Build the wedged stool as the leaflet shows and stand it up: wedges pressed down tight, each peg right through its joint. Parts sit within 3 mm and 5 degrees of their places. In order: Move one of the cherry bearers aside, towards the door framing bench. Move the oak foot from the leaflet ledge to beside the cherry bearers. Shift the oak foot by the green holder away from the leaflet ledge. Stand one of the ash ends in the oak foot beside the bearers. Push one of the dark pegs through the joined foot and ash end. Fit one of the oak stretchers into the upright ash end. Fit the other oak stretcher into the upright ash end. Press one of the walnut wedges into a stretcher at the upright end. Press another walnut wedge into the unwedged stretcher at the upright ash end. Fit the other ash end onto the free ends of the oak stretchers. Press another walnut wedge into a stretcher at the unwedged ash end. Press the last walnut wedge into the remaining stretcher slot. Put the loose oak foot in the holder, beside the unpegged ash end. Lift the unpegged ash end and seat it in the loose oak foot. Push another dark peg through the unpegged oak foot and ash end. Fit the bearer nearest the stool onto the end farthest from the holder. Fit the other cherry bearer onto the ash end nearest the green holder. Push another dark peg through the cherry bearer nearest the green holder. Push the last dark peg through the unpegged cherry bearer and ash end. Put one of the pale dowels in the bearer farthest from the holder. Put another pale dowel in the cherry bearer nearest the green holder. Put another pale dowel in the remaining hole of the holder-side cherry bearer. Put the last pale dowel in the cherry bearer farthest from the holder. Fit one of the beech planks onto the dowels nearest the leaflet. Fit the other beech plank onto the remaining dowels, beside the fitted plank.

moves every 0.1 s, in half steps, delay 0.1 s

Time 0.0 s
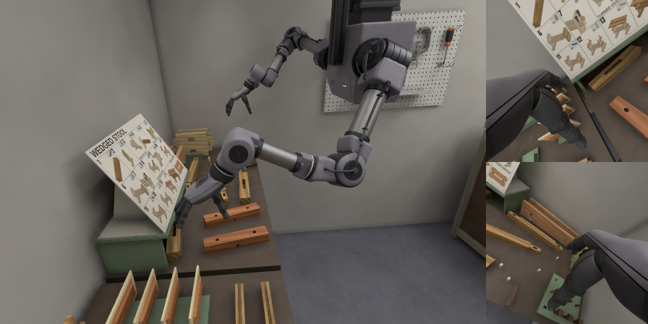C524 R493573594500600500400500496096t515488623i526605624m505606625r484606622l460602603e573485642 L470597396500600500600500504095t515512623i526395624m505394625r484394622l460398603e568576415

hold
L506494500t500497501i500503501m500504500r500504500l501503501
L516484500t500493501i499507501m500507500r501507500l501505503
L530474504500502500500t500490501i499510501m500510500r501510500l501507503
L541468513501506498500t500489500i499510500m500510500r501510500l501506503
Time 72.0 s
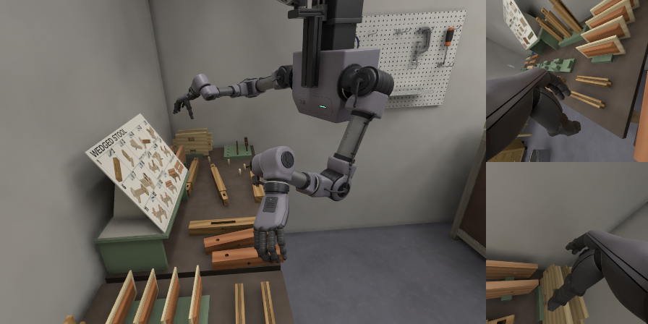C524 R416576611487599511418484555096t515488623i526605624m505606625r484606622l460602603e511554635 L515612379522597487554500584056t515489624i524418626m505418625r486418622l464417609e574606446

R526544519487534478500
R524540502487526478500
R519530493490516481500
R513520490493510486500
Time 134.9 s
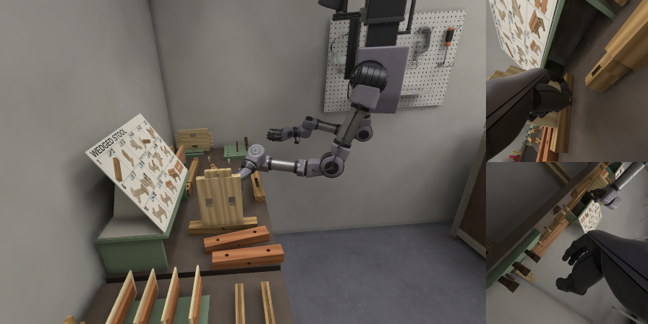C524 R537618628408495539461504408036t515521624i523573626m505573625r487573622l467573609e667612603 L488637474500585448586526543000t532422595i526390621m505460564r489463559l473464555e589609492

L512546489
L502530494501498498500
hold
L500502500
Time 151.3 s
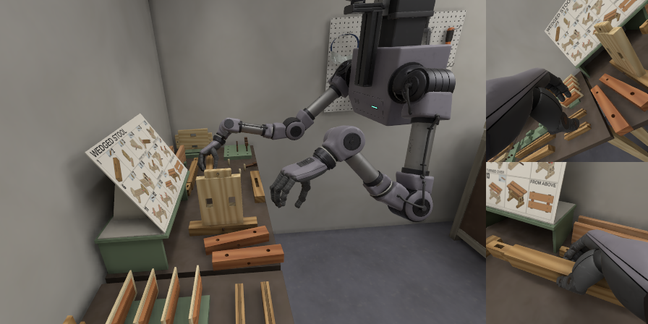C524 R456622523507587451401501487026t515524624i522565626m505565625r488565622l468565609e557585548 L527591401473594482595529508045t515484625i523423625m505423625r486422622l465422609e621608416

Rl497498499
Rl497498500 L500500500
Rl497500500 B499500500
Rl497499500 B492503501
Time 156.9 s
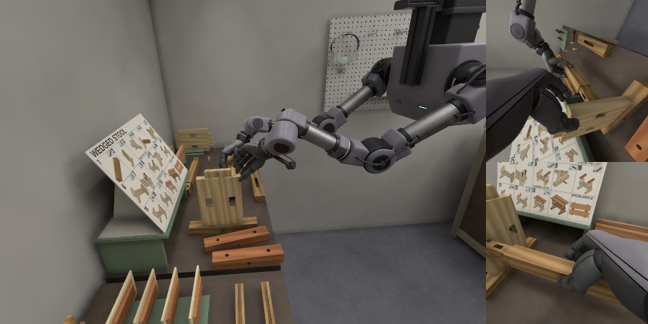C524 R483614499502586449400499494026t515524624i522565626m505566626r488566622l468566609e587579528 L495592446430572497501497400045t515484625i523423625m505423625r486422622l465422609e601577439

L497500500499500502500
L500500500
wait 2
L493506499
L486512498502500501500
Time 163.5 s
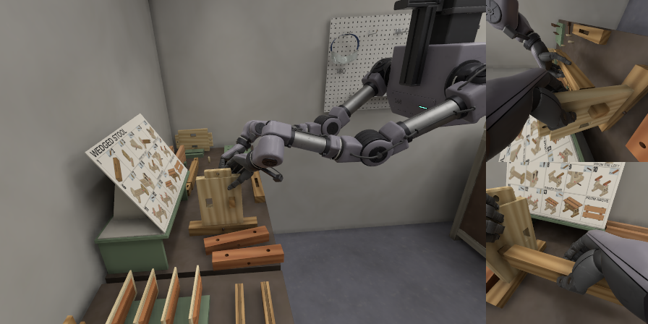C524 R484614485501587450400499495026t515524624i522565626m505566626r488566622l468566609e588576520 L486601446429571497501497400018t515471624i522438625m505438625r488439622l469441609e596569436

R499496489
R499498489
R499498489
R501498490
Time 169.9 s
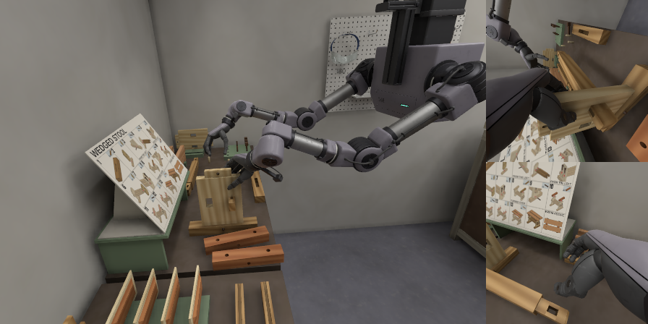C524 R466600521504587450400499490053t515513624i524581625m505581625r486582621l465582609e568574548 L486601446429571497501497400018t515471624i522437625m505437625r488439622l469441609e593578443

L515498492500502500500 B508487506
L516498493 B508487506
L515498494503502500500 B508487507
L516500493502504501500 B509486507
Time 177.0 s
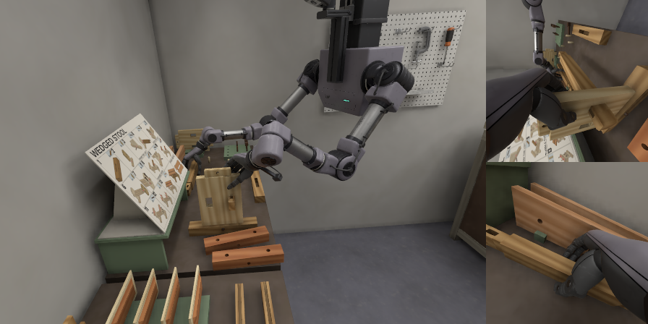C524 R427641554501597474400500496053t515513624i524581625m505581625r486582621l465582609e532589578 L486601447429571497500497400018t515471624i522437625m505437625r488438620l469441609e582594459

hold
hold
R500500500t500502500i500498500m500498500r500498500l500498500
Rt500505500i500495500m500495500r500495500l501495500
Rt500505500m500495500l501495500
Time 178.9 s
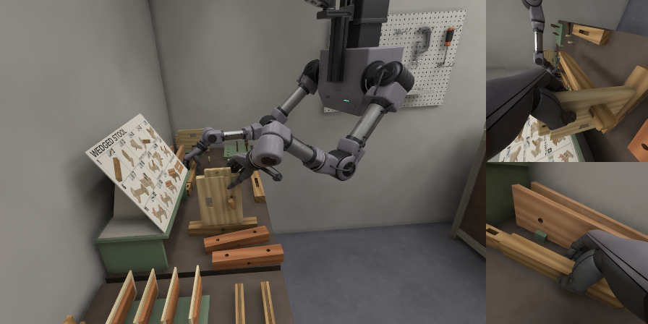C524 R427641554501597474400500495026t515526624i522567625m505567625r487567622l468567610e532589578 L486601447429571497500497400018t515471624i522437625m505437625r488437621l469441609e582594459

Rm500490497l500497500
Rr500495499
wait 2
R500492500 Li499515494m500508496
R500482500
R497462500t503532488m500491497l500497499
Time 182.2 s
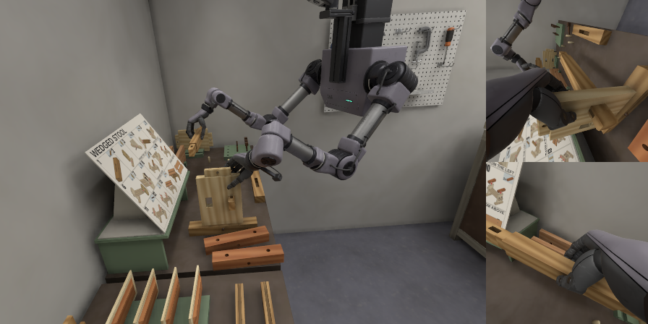C524 R441592552502596473400500494026t516525624i522567625m505567625r488566622l468565609e534588577 L486601447429571497500497400018t515471624i522437625m505437625r488437621l469441609e583593459

Rt502531488l499498500 L483500511 B495510499
Rl499498500 L480500515t505474491r500503499l500501500 B494511499
Rl499498500 L479500516 B493511499
Rl499498500 L479500516 B493512499
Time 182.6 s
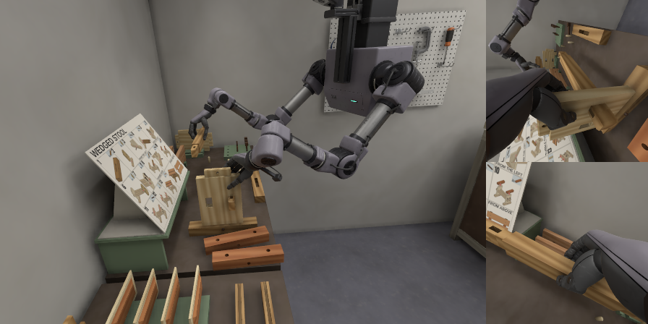C524 R445592549502596473400500494026t516526624i522567625m505566625r488566622l468565610e538588574 L486601447429571498500497400018t515471624i522437625m505437625r488437621l469441609e583591458

Rl499498500 L477500518 B493513499
R500496500l499497499 L476500516 B492514499
Rl499497499 L476500516500498500500 B492514499
Rl498498500 L476500519 B492514499
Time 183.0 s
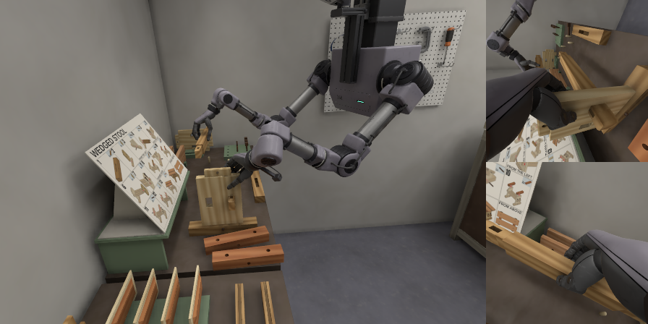C524 R450591546501596473400500495026t516526624i522567625m505566625r488566622l468564609e543588570 L486601447429571498500496400018t516471624i522437625m505437625r488437621l470441609e585588457

Rl498500500 L475500521 B492514500
Rl498499500 L475500518 B492514500
Rl498498500 L475500518 B492514499
Rl498499500 L476500519 B492514499
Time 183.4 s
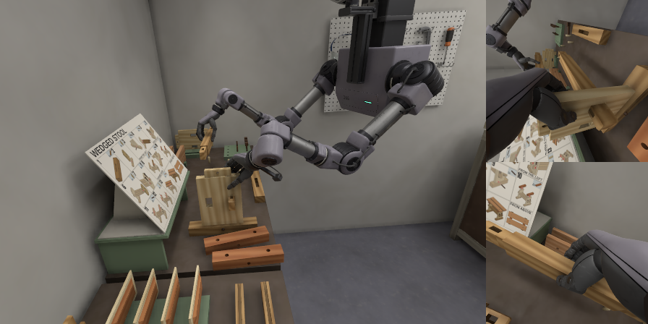C524 R456591541501596473400500495026t516526624i522567625m505566625r488566622l468565609e549588565 L486601447430571497500496400018t516471624i522437625m505437625r488437621l470441609e586585456

Rl498499500 L476500519 B492514499
Rl498498500 L477500518 B492514499
Rt501531488l498498500 L479500516 B492513499
Rl498498500 L480500515 B493512499
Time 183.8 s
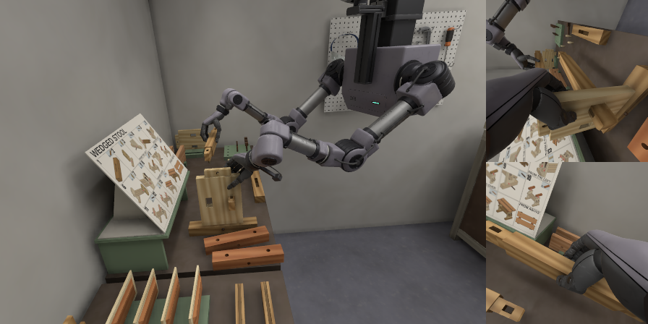C524 R461591537501596473400500495026t516526624i522567625m505566625r488566622l468565609e554588561 L486601447429571497500496400018t516471624i522437625m505437625r488437621l470441609e588582454

Rl498498500 L482500516502498501500 B494511499
Rl498498500 L483500514 B494510500
Rl498498499 L484500513 B494510500
Rl498497499 L487500510 B495509499
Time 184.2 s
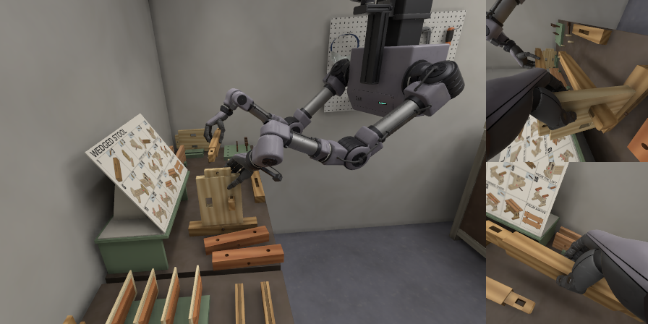C524 R466591534501596473400500495026t516526624i522567625m505566625r488566622l468565610e559588558 L486601447429571497501497400018t515471624i522437625m505437625r488437621l470441609e590579453

Rl498498500 L487500510 B496508499
Rl497500500 L489500509 B496506500
Rl497500500 L492500506 B497505500
Rl497499500 L493500505 B498504500
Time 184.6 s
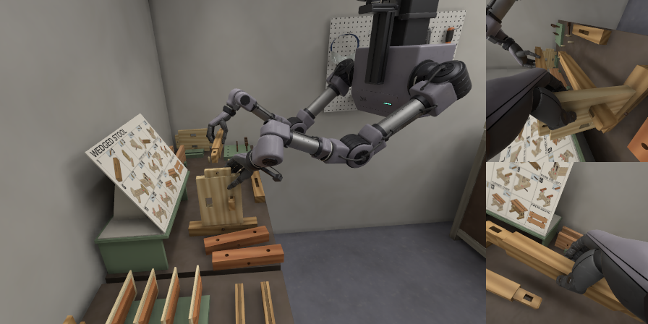C524 R469591532501596473400500496026t516526624i522567625m505566625r488566622l468565609e561588556 L486601447429570497500497400018t516471624i522437625m505437625r488437621l470441609e591577452

Rl497499500 L496500502t503474491r500502500l499501500 B498503500
Ri499485495l497499500
Rt501531489l497499500 L500500500
Rl497499500 Lt504475491r500504499l499500500
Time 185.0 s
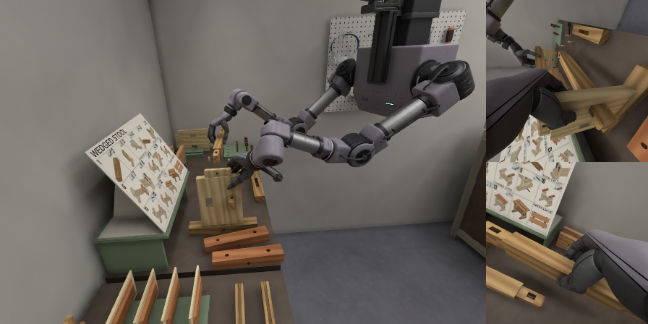C524 R470591531501596473400500496026t516526624i522567625m505567625r488566622l468566609e562588555 L486601447429570497501497400018t515470624i522437625m505437625r488437621l470442610e591577451

Rl497499500
Rl497499500
Rl497499500 Ll499501499
Rl497499500
Rl497499500
Rl497499500
Rl497499500 Ll499500500
Rl497499500
R498502496l497499500 L500500500l499500500
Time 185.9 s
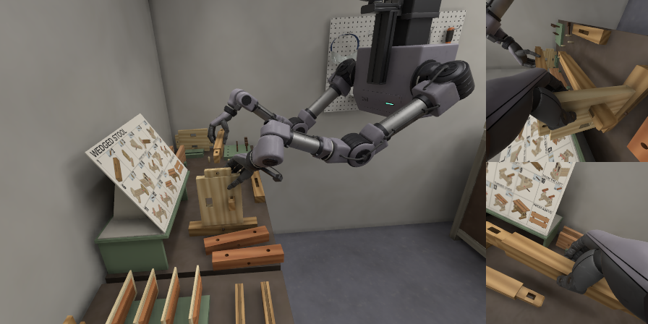C524 R470591531501596473400500496026t515525624i522567625m505567625r488566622l468566609e562588555 L486601447429570497500497400018t515470624i522437625m505437625r488437621l470442609e591577451

R493510486l497499500
R486522470498500499500t502531489l497499500
R478538448497498500500l497499500
R475552430497498500500l497499500
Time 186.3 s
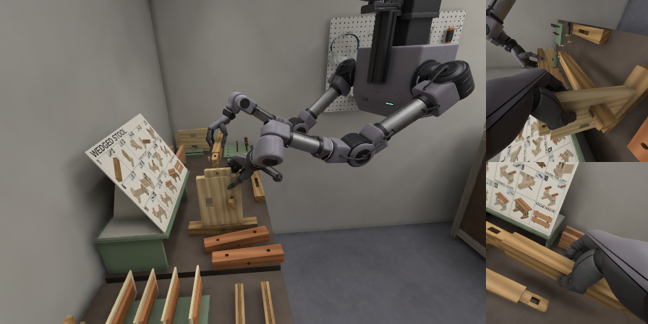C524 R467597525502596472400501495026t515525624i522567625m505567625r488566622l468566609e562587550 L486601447429570497501497400018t515471624i522437625m505437625r488437621l470442609e591577451

R476560417497496500500l497499500
R482560412l497499500
R491558414500496500500l497499500
R496550424500496500500l497499500
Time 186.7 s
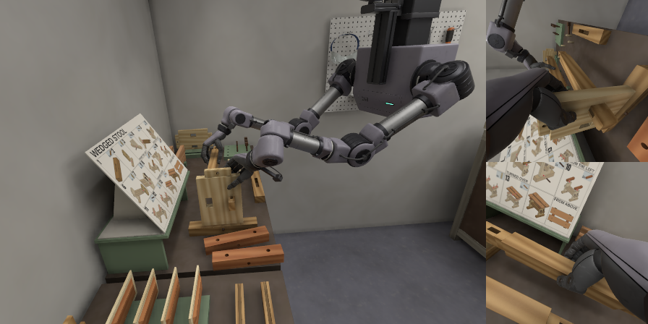C524 R463610507504596471400502492026t515525624i522567625m505567625r488566622l468566609e563584538 L486601447429570497501497400018t515471624i522437625m505437625r488437621l470442609e591577451

R499536445l497499500
R501520464500498503500l497499500
R500506484l497499500
R500500497l496499500
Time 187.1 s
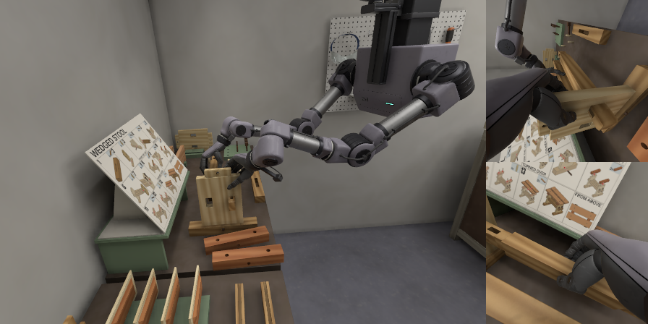C524 R463616498503596472400501490026t515525624i522567625m505567625r488566622l468566609e564582533 L486601447429570497501497400018t515471624i522437625m505437625r488437621l470442609e591577451

Rl496499500
Rl496499500
Rl496499500
R500498497498502499500l496499500
R500496494
R499494492500502500500
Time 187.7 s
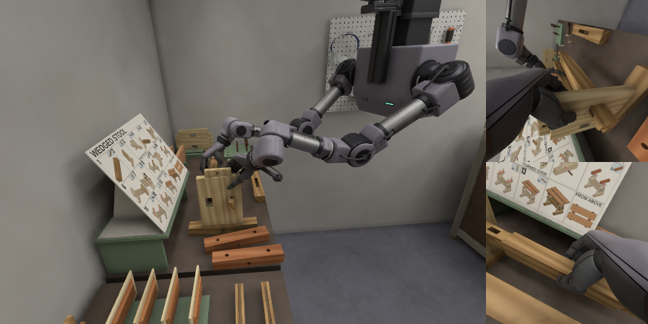C524 R463616498504596471400501491026t515525624i522567625m505567625r488566622l468566609e564582533 L486601447429570497500497400018t515471624i522437625m505437625r488437621l470442609e591577451

R499496492
hold
R501496496
R501496493
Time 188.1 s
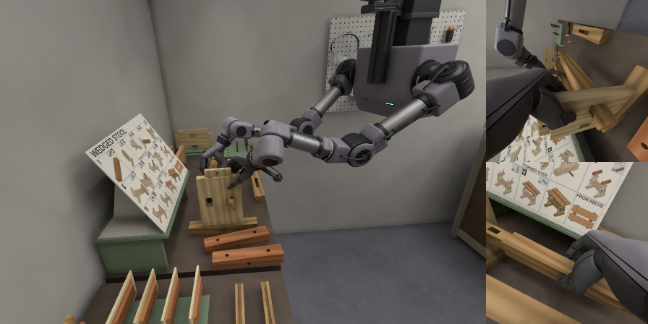C524 R463616497503596471400501492026t515525624i522567625m505567625r488566622l468566609e564582532 L486601447429570497501497400018t515471624i522437625m505437625r488437621l470442609e591577451

R501498490
R499498489
R499498489
R499496489
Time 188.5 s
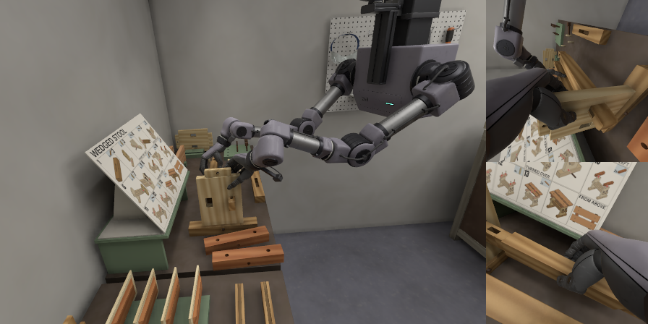C524 R463616494503596471400501492026t515525624i522567625m505567625r488566622l468566609e564581531 L486601447429570497501497400018t515471624i522437625m505437625r488437621l470442609e591577451

R501496490
R501496490
R500498487
R500498487
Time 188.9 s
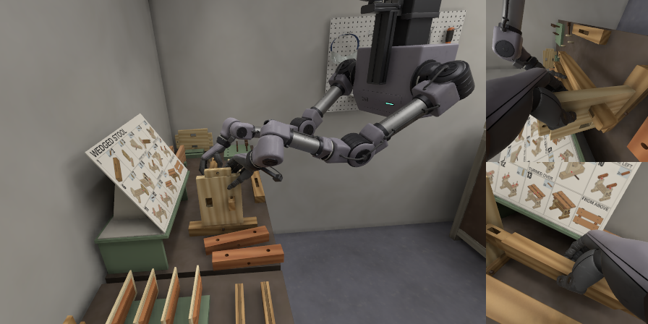C524 R463615492503596471400501492026t515525624i522567625m505567625r488566622l468566609e564580529 L486601447429570497501497400018t515471624i522437625m505437625r488437621l470442609e591577451

R502498488
R501498490
R499498489
R499498489
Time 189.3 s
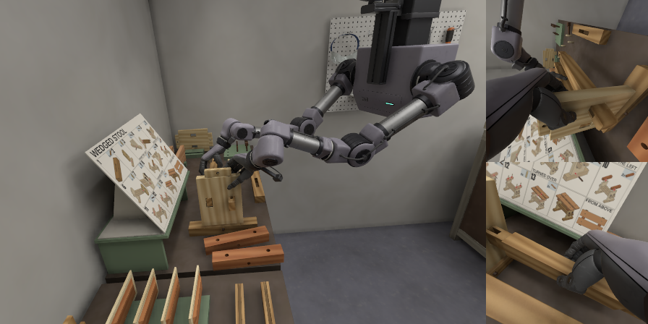C524 R463615489503596471400501492026t515525624i522567625m505567625r488566622l468566609e564579528 L486601447429570497501497400018t515471624i522437625m505437625r488437621l470442609e591577451

R499498489
R499496489
R500496487
R502498488t503531489i499486496m500491496r500494498l500499500
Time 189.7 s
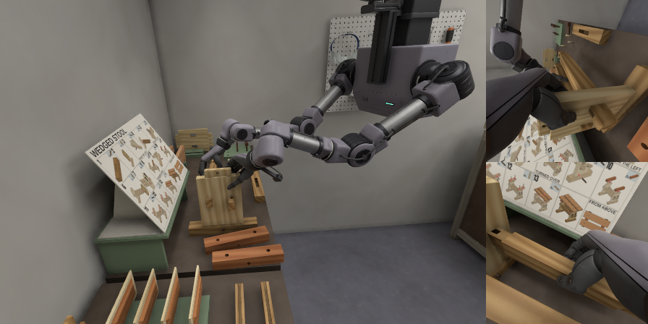C524 R463615487503596471400501492026t515525624i522567625m505567625r488566622l468566609e563578526 L486601447429570497501497400018t515471624i522437625m505437625r488437621l470442609e591577451

R502498488
R499496489
R499496489
R501498490
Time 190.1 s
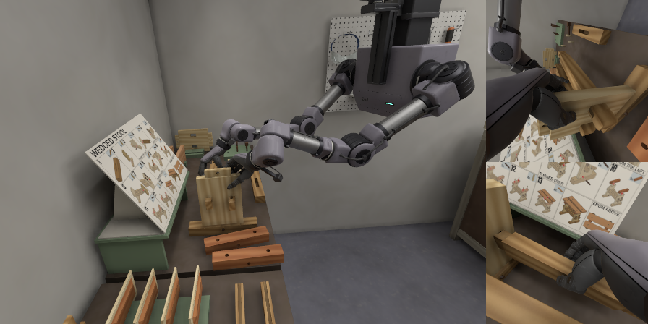C524 R463615484503596471400501492026t515525624i522567625m505566625r488566622l468566609e563577525 L486601447429570497501497400018t515471624i522437625m505437625r488437621l470442609e591577451

R501498490
R499498489
R499496489
R500496487
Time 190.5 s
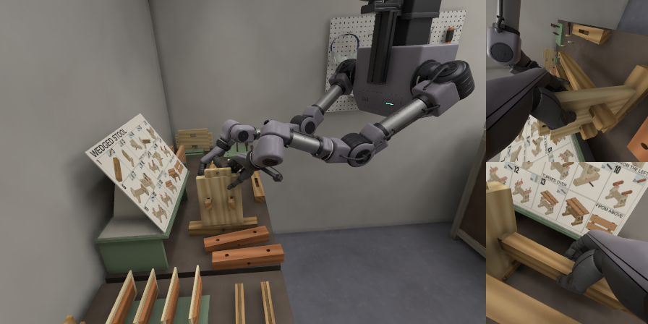C524 R464615482503596471400501492026t516525624i522567625m505566625r488566622l468566609e563576524 L486601447429570497501497400018t515471624i522437625m505437625r488437621l470442609e591577451

R500498487
R501498490
R500498494
R500498497
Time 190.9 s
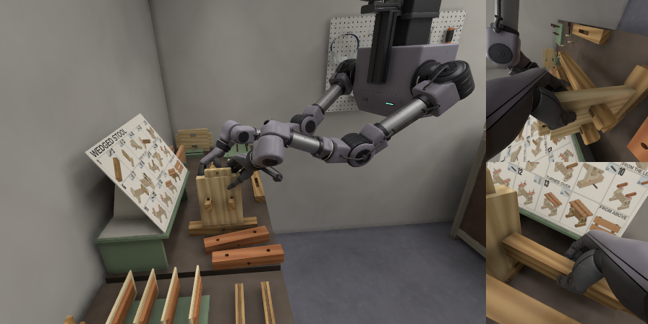C524 R464615480503596471400501492026t516525624i522567625m505566625r488566622l468566609e563574523 L486601447429570497501497400018t515471624i522437625m505437625r488437621l470442609e591577451

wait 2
Lt503478493i499513495m500507497r500503499l500500501
Lt501491498i500506499m500503499r500501500l500500501
Lt500501500i500499500m500499500r500499500l500500499
Ll500498500
Lm500499500r500499500l500498500
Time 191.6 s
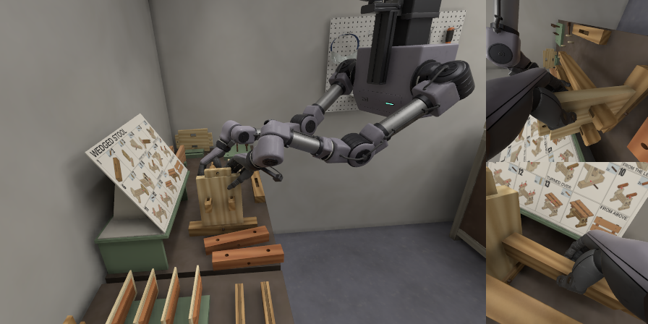C524 R464615480503596471400501492026t516525624i522567625m505566625r488566622l468566609e563574523 L486601447429570497500497400022t515473624i522435625m505435625r488436621l469440609e591577451

Lt500501500i500499500r500499500
Lt500502500i500498500m500498500r500498500l500498500
Lt500506500i501494500m500494500r499494500l499493500
Lt500508500i501491500m500491500r499491500l498491500
Lt500509500i501490500m500489500r499489500l497486500
Lt500508500i501492500m500491500r499491500l497488500
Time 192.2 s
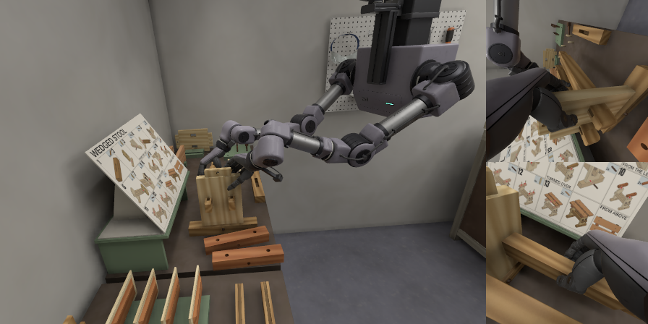C524 R464615480503596471400501492026t515525624i522567625m505567625r488566622l468566609e563575523 L486601447429571497501497400036t515479624i523427625m505428625r487428621l468432609e591577451

Ll498491500
hold
Li500499500r500499500
Ll500499500
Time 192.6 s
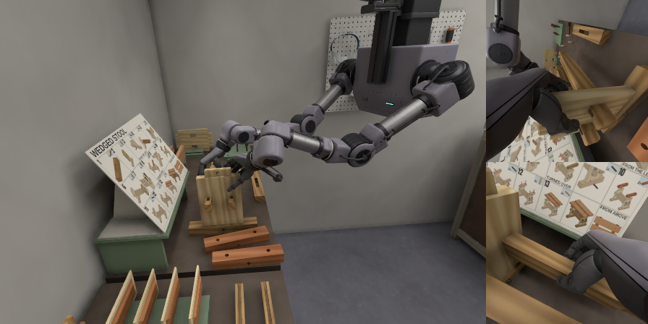C524 R464615480503596471400501492026t515525624i522567625m505567625r488566622l468566609e563575523 L486601447429570497501497400050t515486624i523421625m505421625r486421621l465420609e591577451

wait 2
L506492500
L516484500
L528472500
L538462501
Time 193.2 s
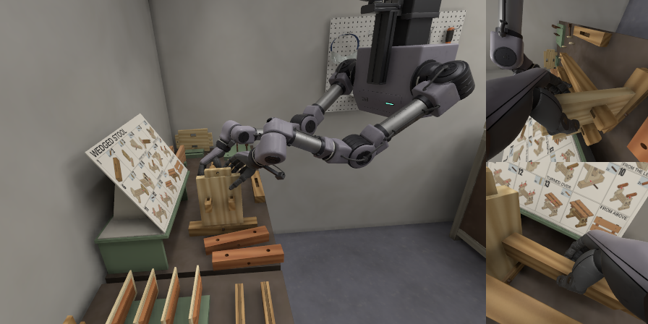C524 R464615480503596471400501492026t515525624i522567625m505567625r488566622l468566609e563574523 L490597447429570497501497400050t515486624i523421625m505421625r486421621l465420609e593579452

L551452498
L560450493
L564452486
L565454481
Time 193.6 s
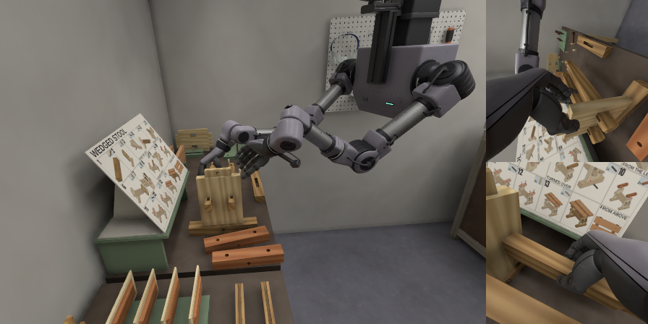C524 R464615480503596471400501492026t515525624i522567625m505567625r488566622l468566609e563574523 L503587445429570497501497400050t515486624i523421625m505421625r486421621l465420609e598585453

L550466484
L532478490
L515490494
hold
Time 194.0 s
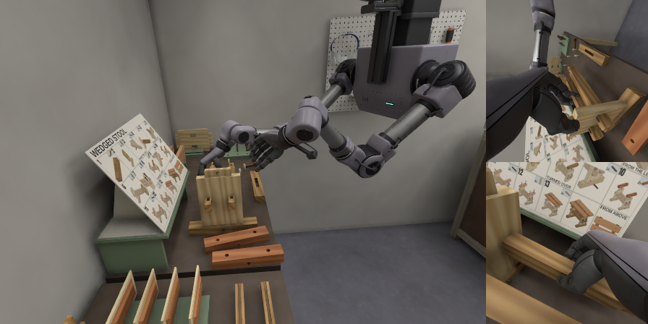C524 R464615480503596471400501492026t515525624i522567625m505567625r488566622l468566609e563574523 L511581443429570497501497400050t515486624i523421625m505421625r486421621l465420609e601588451

hold
hold
R499502504496500499500
R498508509491500498500
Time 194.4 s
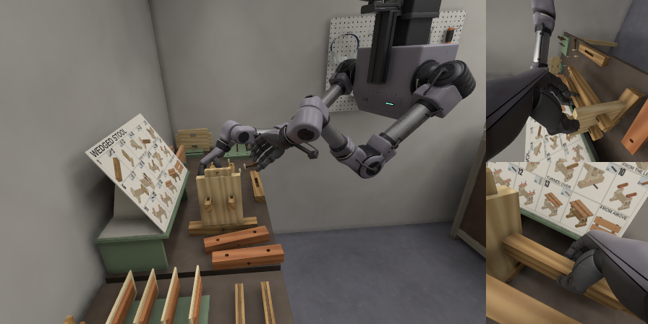C524 R464615480504595470400501492026t516525624i522567625m505566625r488566622l468566609e563575523 L511581443429570497501497400050t515486624i523421625m505421625r486421621l465420609e601588451

R499514517487502500500
R498518522482502500500
R498524524480500499500
R496524523478500498500
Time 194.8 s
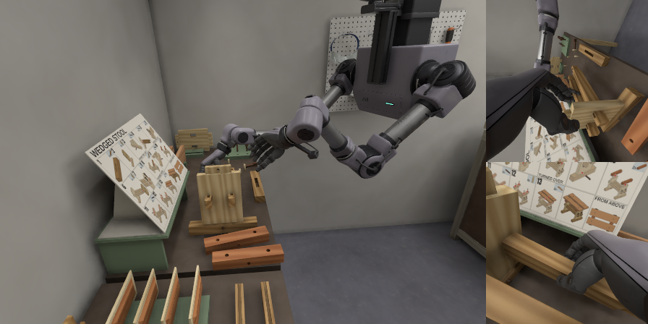C524 R464620484504591458400501492026t515525624i522567625m505567625r488566622l468566609e564580529 L511582443429571497501497400050t515486624i523421625m505421625r486421621l465420609e601588451

R499522520480500499500
R499522517480500499500
R498520514483500499500
R498512512487500500500
